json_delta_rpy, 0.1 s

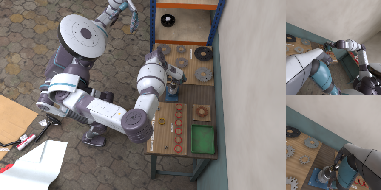R 638 31 947, 0 -1 -100, 99 -13 0, 16, tips 24 33 133, 26 84 135, 8 56 89. L 296 268 1151, -40 -86 -31, -92 35 20, 119, tips 21 14 152, 30 -130 154, 6 -130 154. Base. Camera 604 -826 2341, -9 47 -88, 99 14 -2

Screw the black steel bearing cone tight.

{"right": {"position": {"x": 1.1, "y": 0.0, "z": 0.1}, "rotation": {"roll": -0.1, "pitch": -0.3, "yaw": 9.9}, "middle": {"middle_x": 0.0, "middle_y": -0.2, "middle_z": 1.2}}}
